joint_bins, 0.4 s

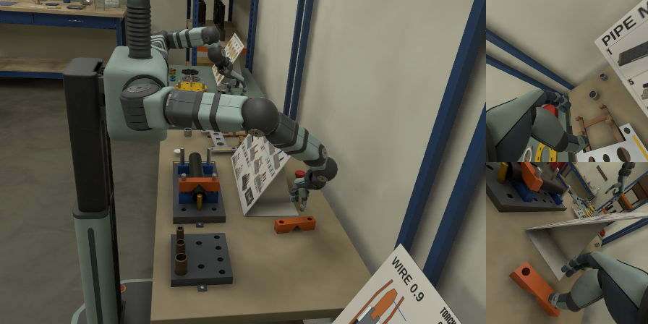R joints 101 27 38 69 11 -48 -118, 541 -163 101, 0 -1 -100, -12 99 -1, 40, tips 12 13 104, 20 66 105, 5 66 105, -9 33 56. L joints 162 89 35 126 84 22 -33, 411 427 253, 0 0 -100, -91 -41 0, 56, tips 13 -5 104, 20 -73 106, 6 -74 105, -8 -34 56. Torso joints 820. Base. Camera 138 -1212 808, 17 87 -46, 98 -15 8

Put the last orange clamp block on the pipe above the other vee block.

112 123 127 114 120 129 126 128 128 128 128 128 128 128 128 128 128 128 128 128 128 128 128 128 128 128 128 175 128 128 128 128 128 128 128 128 128 128 128 128 128 128 128 128
